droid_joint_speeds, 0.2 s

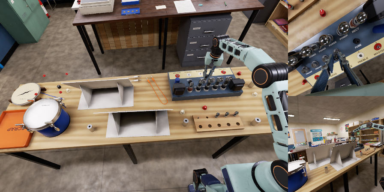R joints -4 57 4 52 -4 70 -157, 692 64 130, 1 -1 -100, 27 96 -1, 19. Torso joints 392. Base. Camera -17 503 945, 57 2 -82, -5 -100 -6

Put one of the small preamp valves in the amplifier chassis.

[0.00, 0.05, 0.00, -0.04, 0.00, -0.01, 0.00, 0.93, 0.000, 0.000, 0.000, 0.00]
